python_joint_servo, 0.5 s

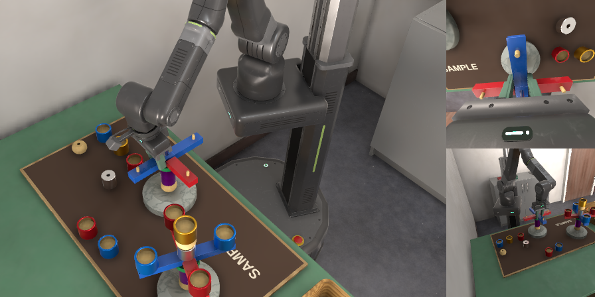R joints -45 41 84 3 64 18, 434 302 179, -14 -7 -99, 44 -90 1, 27. Torso joints 489. Base. Camera 516 1184 1147, -19 -66 -73, -97 25 2
arm.servo_j([-0.794, 0.712, 1.460, 0.052, 1.120, 0.310])
arm.gripper.move(0.027)
torso.move(0.489)
base.move(0.000, 0.000, 0.000)

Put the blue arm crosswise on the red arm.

arm.servo_j([-0.795, 0.716, 1.464, 0.052, 1.112, 0.310])
arm.gripper.move(0.040)
